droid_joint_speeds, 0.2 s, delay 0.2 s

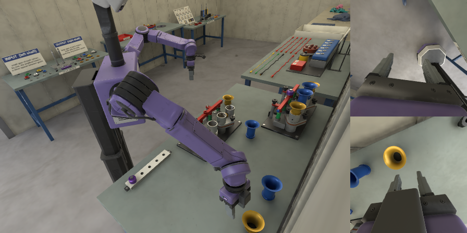R joints 160 49 -29 98 -34 -45 56, 403 -588 115, 8 -9 -99, -86 -51 -2, 44. L joints 140 68 30 107 78 88 -13, 467 380 169, 0 0 -100, -27 -96 0, 78. Torso joints 811. Base. Camera 211 -919 781, 6 81 -59, 98 -15 -10

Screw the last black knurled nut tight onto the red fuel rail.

[-0.16, 0.38, -0.31, -0.71, 0.57, 0.00, -1.20, 0.53, 0.00, 0.00, 0.00, 0.00, 0.00, -0.01, 0.00, 0.17, 0.002, 0.000, 0.000, 0.00]
